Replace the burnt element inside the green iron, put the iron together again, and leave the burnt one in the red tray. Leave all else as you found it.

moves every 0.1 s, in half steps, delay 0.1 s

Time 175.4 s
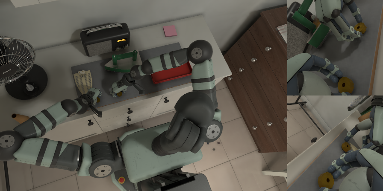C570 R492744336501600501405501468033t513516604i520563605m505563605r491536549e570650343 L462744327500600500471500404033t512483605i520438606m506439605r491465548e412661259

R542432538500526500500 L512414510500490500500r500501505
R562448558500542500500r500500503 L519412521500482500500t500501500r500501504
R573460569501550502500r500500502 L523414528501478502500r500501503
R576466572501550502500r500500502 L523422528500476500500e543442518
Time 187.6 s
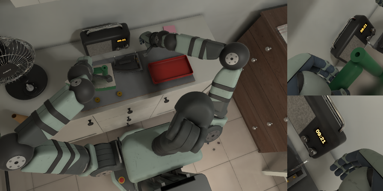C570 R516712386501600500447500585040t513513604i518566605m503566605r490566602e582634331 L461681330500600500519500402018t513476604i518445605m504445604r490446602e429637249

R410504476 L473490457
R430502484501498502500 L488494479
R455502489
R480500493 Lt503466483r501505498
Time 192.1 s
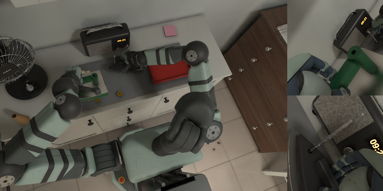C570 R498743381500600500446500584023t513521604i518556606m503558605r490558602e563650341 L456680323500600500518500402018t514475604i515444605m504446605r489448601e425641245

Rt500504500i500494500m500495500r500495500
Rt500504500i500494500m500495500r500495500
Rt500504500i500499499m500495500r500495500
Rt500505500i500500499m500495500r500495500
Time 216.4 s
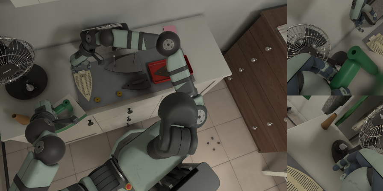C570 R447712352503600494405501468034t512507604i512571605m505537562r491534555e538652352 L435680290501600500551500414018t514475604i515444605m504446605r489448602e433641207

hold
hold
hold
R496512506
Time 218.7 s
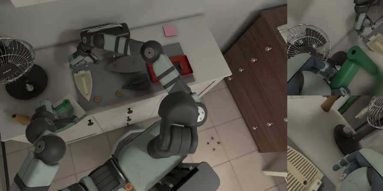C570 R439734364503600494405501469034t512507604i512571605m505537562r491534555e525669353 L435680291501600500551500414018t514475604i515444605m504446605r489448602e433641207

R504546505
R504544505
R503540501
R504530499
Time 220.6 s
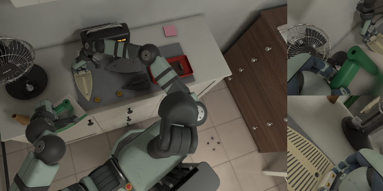C570 R439747365503600494405501469019t513517605i513560606m505537562r491534555e524676354 L435680291501600500551500414018t514475604i515444605m504446605r489448602e433641207

Rt504537484i506465483r500500498
Rt504538484i506464482m500500497r500500498
Rr500500498
R504488499m500500497r500500498
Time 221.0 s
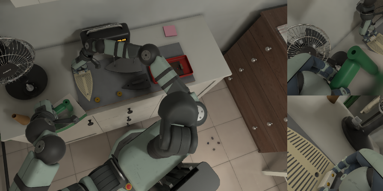C570 R439747365503600494405501469016t512519604i513559605m505537559r491534552e524676354 L435680291501600500551500414018t514475604i515444605m504446605r489448602e433641207

R504468499t505537483r500500498
R505448496
R508434493m500500498r500501498
R513424484495500498500
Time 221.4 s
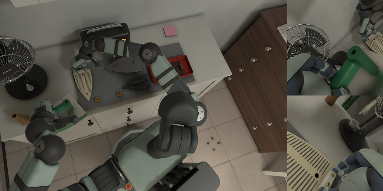C570 R440740365503600494405501469016t512519604i512559605m505537556r491534550e526670353 L435680291501600500551500414018t514475604i515444605m504446605r489448602e433641207

R522412474490500495500
R534406466487500494500m500500498r500501498e530454501
R542406463485500495500e540454504
R550416464486508497500e552456508
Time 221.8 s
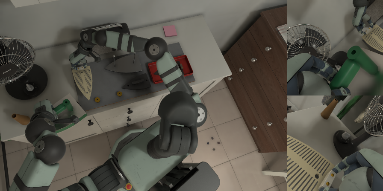C570 R444721359506599487405501469016t512519604i512559605m505537554r491536548e533659353 L435680291501600500551500414018t514475604i515444605m504446605r489448602e433640207

R561434468488522496500
R565454475490540497500
R564472482496558500500
R565484486500568500500
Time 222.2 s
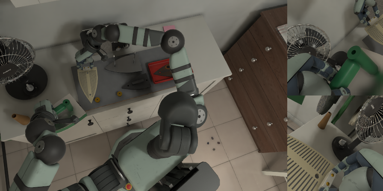C570 R456709353504598479401501490016t512519604i512559605m505537553r491536547e551652357 L436680291501600500551500414018t514475604i515444605m504446605r489448602e433641207

R568492487500572500500
R570498488500572500500
R572500488500572500500
R570500488500570500500
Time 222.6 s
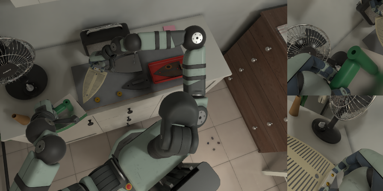C570 R470708350492598480409501541016t512519604i512559605m505537553r491536547e566647356 L436679291501600500551500414018t514475604i515444605m504446605r489448602e433641208

R569502489501568502500
R558502491501558502500e507474478
R544500492500544500500e497478482
R526500496499528498500
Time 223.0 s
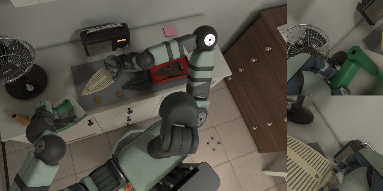C570 R483708349483598486436500577016t512519604i512559605m505537553r491536547e569641351 L436679291500600500551500414018t514475604i515444605m504446605r489448602e433641208

R512498498
hold
hold
hold
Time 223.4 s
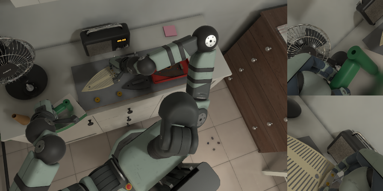C570 R485708349483598488443501582016t512519604i512559605m505537553r491536547e568639350 L435680291501600500551500414018t514475604i515444605m504446605r489448602e433641208

hold
hold
R501500497
hold
hold
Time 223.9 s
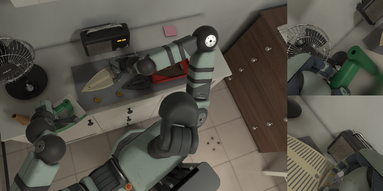C570 R485708348483598488443501582016t512519604i512559605m505537553r491536547e568639350 L436680291500600500551500414018t514475604i515444605m504446605r489448602e433641208

hold
R501498497499500503500 B500500496
B500500484
B500501466
B501501450
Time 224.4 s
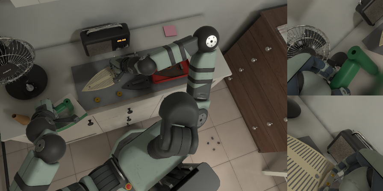C570 R488708349482598488445501584016t512519604i512559605m505537553r491536547e573640349 L437680294501600500548500412018t514475604i515444605m504446605r489448602e431641212

B501501440
B501501434
B500502434
B500502439
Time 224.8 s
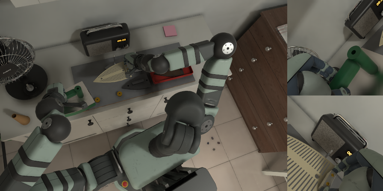C570 R506708357480598491461501592016t512519604i512559605m505537553r491536547e590640340 L446680311500600500532499405018t514475604i515444605m504446605r489448602e425641233

B500501449
B501500464
B501500482
hold
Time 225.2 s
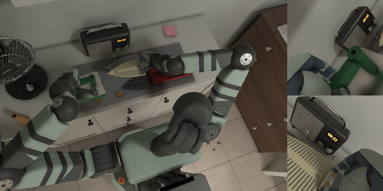C570 R520708360479598494474500597016t512519604i512559605m505537553r491536547e599640333 L455679323500600500519500402018t514475604i515444605m504446605r489448602e424641245

hold
hold
R503498497
hold
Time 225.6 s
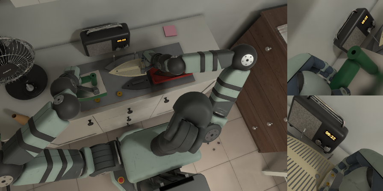C570 R520708360479598494474501597016t512519604i512559605m505537553r491536547e599640334 L454680323500600500519500402018t514475604i515444605m504446605r489448602e424641245

hold
hold
hold
Rt506536483m500501499
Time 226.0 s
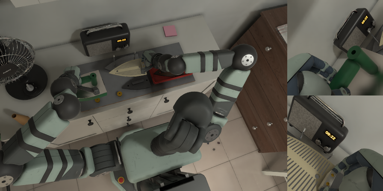C570 R520708360479598494474501597016t512519604i512559605m505537553r491536547e599640334 L454680323500600500519500402018t514475604i515444605m504446605r489448602e424641245

hold
hold
hold
Rt503536483
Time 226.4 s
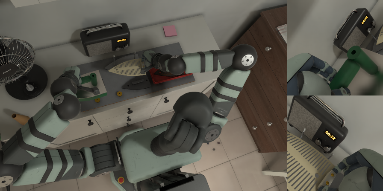C570 R520708360479598494474501597016t515519604i512559605m505538552r491536547e599640334 L455680323500600500519500402018t514475604i515444605m504446605r489448602e424641245

Rt501537483
hold
hold
hold
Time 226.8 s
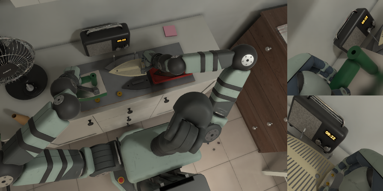C570 R520708360479598494474501597016t512519604i512559605m505538552r491536547e599640334 L455680323500600500519500402018t514475604i515444605m504446605r489448602e424641245

R498500518
R491502540500502500500
R487504561501504502500
R483504573501506502500
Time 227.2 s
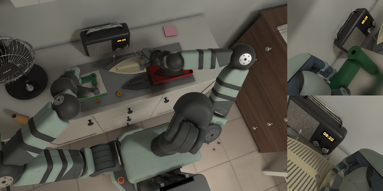C570 R519709367479598494475501597016t511520604i512559605m505538552r491536547e597642336 L455680323500600500519500402018t514475604i515444605m504446605r489448602e424641245

R483504575503506501500
R485506568503506501500
R491512544
R497518520
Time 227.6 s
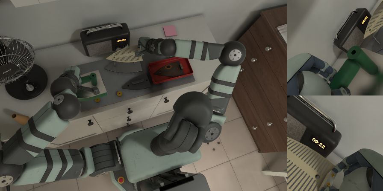C570 R515711381478598495479500598016t511520604i512559605m505538552r491536547e592645340 L454680323500600500519500402018t514475604i515444605m504446605r489448602e424641245

R500514506
hold
hold
hold
R501496497499506503500
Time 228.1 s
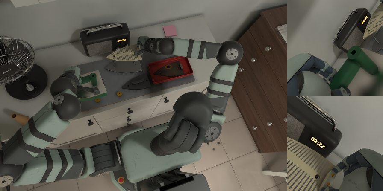C570 R515713383478597496479500598016t511520604i512559605m505538552r491536547e592646341 L455679323500600500519500402018t514475604i515444605m504446605r489448602e424641245

R501498497499510503500
R500498496499512503500
R500498496499510503500
R501498497499506503500
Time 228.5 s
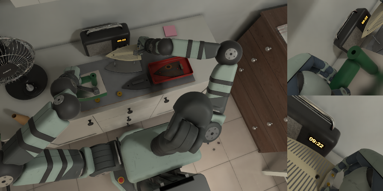C570 R515713382476597496486500599016t511520604i512559605m505538552r491536547e590645340 L454680323500600500519500402018t514475604i515444605m504446605r489448602e424641245

hold
hold
hold
hold
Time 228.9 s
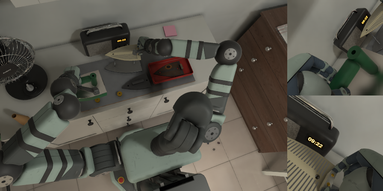C570 R515713382476597496488501599016t511520604i512559605m505538552r491536547e590645340 L455680323500600500519500402018t514475604i515444605m504446605r489448602e424641245

R504498499
hold
hold
hold
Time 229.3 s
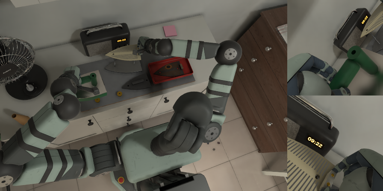C570 R515713382476597496488501599016t511520604i512559605m505538552r491536547e590645340 L455680323500600500519500402018t514475604i515444605m504446605r489448602e424641245

R501504497
R501510497
R501514497e498514511
R502516499
R502520499498500501500
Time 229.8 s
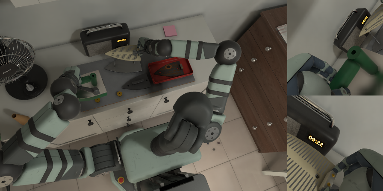C570 R515715382475597496488500599016t510520604i512559605m505538552r491536547e591647342 L455679323500600500519500402018t514475604i515444605m504446605r489448602e424641245

R499522498
hold
hold
hold
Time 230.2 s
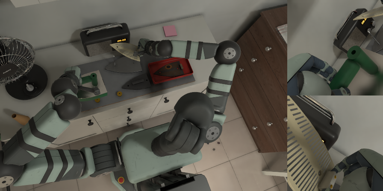C570 R515717383475597496488501599016t509519604i512559605m505538552r491536547e591648343 L455679323500600500519500402018t514475604i515444605m504446605r489448602e424641245

hold
R499498496
R499490496
R497484497
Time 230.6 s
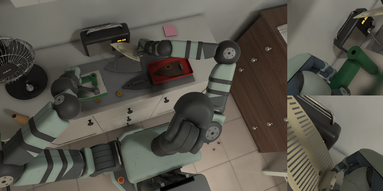C570 R515716383475597496488501599016t509520604i512559605m505538552r491536547e591647342 L455679323500600500519500402018t514475604i515444605m504446605r489448602e424641245

R499484496
R500488496
hold
hold
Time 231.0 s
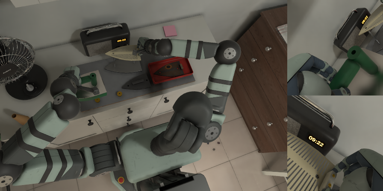C570 R514714382476597496488501599016t509520604i513559605m505538552r491536547e590646341 L454680323500600500519500402018t514475604i515444605m504446605r489448602e424641245

hold
R502498499t507523494i504476492m500499510r500498508
Rt504515498i501489498m500499508r500498506
Rt505523494i502482494m500499504r500499503
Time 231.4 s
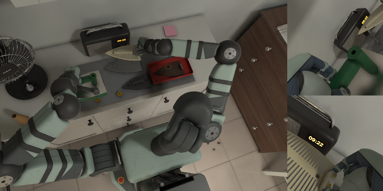C570 R515714382476597496488501599016t510519604i514559605m506537557r491534551e590646341 L454680323500600500519500402018t514475604i515444605m504446605r489448602e424641245

Rt504527492i501478493m500500497r500500498
Rt504526492m500500497
Rm500500497r500500498
Rt503525493m500500497r500501498
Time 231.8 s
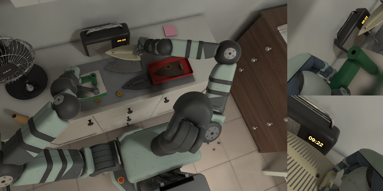C570 R515714382476597496488501599016t511520605i512561605m506537557r491534551e590646341 L454680323500600500519500402018t514475604i515444605m504446605r489448602e424641245

hold
Rm500500498r500501498
hold
Rt505524492m500501499r500501498
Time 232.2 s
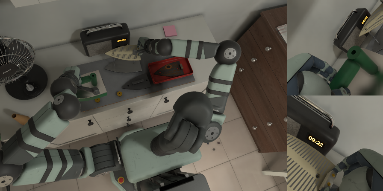C570 R515714382476597496488501599016t510520605i512561606m506537554r491535549e590646341 L454680323500600500519500402018t514475604i515444605m504446605r489448602e424641245

Rt506524492
Rt507524492r500500499
hold
Rt502523493
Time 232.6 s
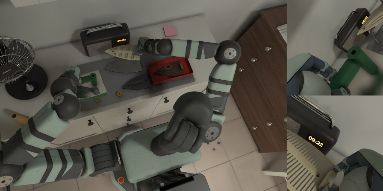C570 R515714382476597495488501599016t515520605i512561606m506537553r491536547e590646341 L454680323500600500519500402018t514475604i515444605m504446605r489448602e424641245

Rt499523493
hold
hold
hold
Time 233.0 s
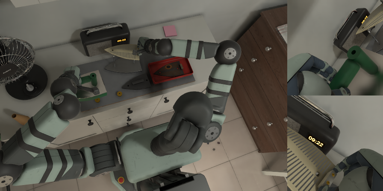C570 R515714382476597495488501599016t513520605i512561606m506538553r491536547e590646341 L454680323500600500519500402018t514475604i515444605m504446605r489448602e424641245

hold
R502494499502496499500
R503490501503490497500
R501488504503482492500
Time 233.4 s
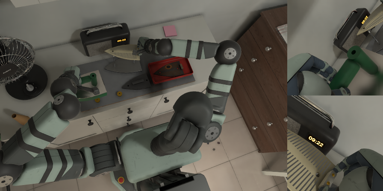C570 R515713383476597496486501599016t513520605i512561606m506538553r491536547e591646341 L454680323500600500519500402018t514475604i515444605m504446605r489448602e424641245

R502490506504478488500
R500492504503480490500
R501494502502484493500
R503496501
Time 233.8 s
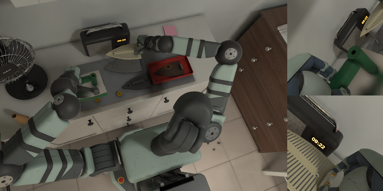C570 R515712384484599495472500596016t513520605i512561606m506538553r491536547e591645341 L454680323500600500519500402018t514475604i515444605m504446605r489448602e424641245

R502498499502496499500
hold
hold
R502502499498502501500
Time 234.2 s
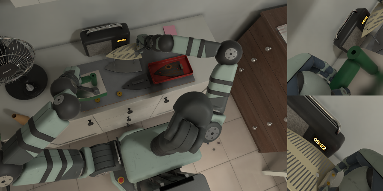C570 R515712384485599495469500595016t513520605i512561606m506538553r491536547e591645341 L455680323500600500519500402018t514475604i515444605m504446605r489448602e424641245

R502508499498504501500
R503514497498504501500
R503518497
R502518499
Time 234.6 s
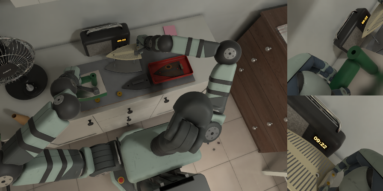C570 R515714384485599494471501596016t513520605i512561606m506538553r491536547e590646341 L454680323500600500519500402018t514475604i515444605m504446605r489448602e424641245

R502516499
R503508497
R503502497
hold
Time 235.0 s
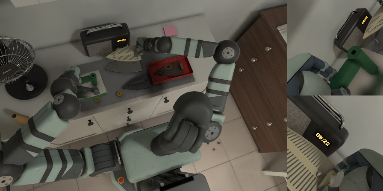C570 R515717384485599494471501596016t513520605i512561606m506538553r491536547e590647342 L454680323500600500519500402018t514475604i515444605m504446605r489448602e424641245

hold
R499506498503500497500
R497518497504498494500
R497534497502498495500
